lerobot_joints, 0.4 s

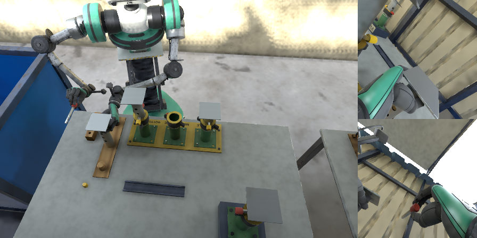R joints 17 80 -64 118 -90 -96 137, 438 -349 225, 98 -18 0, 0 0 100, 14, tips 15 33 124, 24 63 125, 7 61 125, -10 42 56, -22 42 51. L joints 54 -3 -78 77 -40 -59 171, 569 -231 191, 59 -80 -14, -81 -59 0, 34, tips 15 -22 124, 24 -71 125, 6 -72 125, -10 -42 56, -22 -41 51. Torso joints 209. Base. Camera 1219 67 1074, -58 8 -81, 16 99 -1
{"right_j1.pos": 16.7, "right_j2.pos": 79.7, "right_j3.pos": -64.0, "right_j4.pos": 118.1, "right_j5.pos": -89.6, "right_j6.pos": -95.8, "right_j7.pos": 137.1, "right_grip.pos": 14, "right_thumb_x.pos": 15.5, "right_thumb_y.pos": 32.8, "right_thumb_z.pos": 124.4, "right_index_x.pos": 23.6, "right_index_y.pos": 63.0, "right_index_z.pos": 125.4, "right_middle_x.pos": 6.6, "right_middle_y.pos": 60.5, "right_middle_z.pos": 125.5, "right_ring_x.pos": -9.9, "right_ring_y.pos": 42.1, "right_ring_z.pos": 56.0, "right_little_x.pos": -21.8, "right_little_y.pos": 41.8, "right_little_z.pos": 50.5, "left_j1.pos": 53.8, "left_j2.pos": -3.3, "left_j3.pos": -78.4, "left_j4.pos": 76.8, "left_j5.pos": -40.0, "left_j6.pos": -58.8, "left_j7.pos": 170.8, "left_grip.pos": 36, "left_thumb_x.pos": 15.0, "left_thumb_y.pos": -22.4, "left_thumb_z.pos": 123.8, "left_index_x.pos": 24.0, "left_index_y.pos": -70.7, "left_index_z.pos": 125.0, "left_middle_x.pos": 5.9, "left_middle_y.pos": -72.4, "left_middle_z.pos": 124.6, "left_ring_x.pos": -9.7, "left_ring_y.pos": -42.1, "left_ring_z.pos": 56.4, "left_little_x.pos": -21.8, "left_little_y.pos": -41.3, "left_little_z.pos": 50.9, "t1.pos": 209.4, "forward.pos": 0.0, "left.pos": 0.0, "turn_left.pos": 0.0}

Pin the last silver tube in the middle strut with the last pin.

{"right_j1.pos": 16.6, "right_j2.pos": 79.7, "right_j3.pos": -64.0, "right_j4.pos": 118.3, "right_j5.pos": -89.9, "right_j6.pos": -96.0, "right_j7.pos": 136.9, "right_grip.pos": 0, "right_thumb_x.pos": 16.4, "right_thumb_y.pos": 48.6, "right_thumb_z.pos": 119.7, "right_index_x.pos": 22.8, "right_index_y.pos": 54.5, "right_index_z.pos": 123.7, "right_middle_x.pos": 5.9, "right_middle_y.pos": 52.9, "right_middle_z.pos": 122.8, "right_ring_x.pos": -10.4, "right_ring_y.pos": 41.6, "right_ring_z.pos": 56.6, "right_little_x.pos": -21.4, "right_little_y.pos": 41.3, "right_little_z.pos": 51.3, "left_j1.pos": 59.5, "left_j2.pos": -1.8, "left_j3.pos": -80.5, "left_j4.pos": 81.8, "left_j5.pos": -32.6, "left_j6.pos": -63.2, "left_j7.pos": 168.6, "left_grip.pos": 20, "left_thumb_x.pos": 19.2, "left_thumb_y.pos": -58.5, "left_thumb_z.pos": 110.0, "left_index_x.pos": 21.5, "left_index_y.pos": -51.8, "left_index_z.pos": 119.5, "left_middle_x.pos": 5.3, "left_middle_y.pos": -53.3, "left_middle_z.pos": 117.7, "left_ring_x.pos": -9.8, "left_ring_y.pos": -41.7, "left_ring_z.pos": 56.6, "left_little_x.pos": -21.1, "left_little_y.pos": -40.6, "left_little_z.pos": 51.1, "t1.pos": 210.0, "forward.pos": 0.0, "left.pos": 0.0, "turn_left.pos": 0.0}
